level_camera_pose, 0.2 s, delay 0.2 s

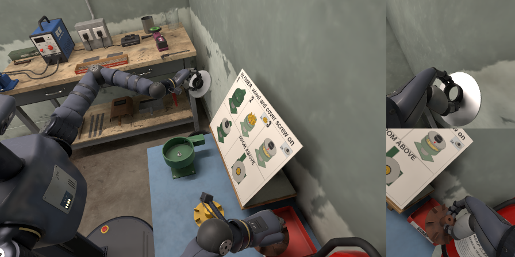R 125 635 218, 26 97 4, 89 -25 38, 19, tips 16 31 124, 23 66 125, 6 64 124, -10 43 56, -22 42 51. L -53 585 907, 59 71 39, -37 66 -65, 46, tips 15 -16 124, 23 -77 125, 6 -77 125, -10 -43 56, -22 -42 51. Base. Camera 779, -8 70 71, 99 12 0
R531659304526597504589475538019t500500500i500500500m500500500r500500500l500500500 L487646477559571539463566435046t500500500i500500500m500500500r500500500l500500500 B500500500

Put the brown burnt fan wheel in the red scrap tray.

R545666310501600500594499533004t501514496i500493498m500495498 L487646477559571538463566435031t502477495i499511499m500511497
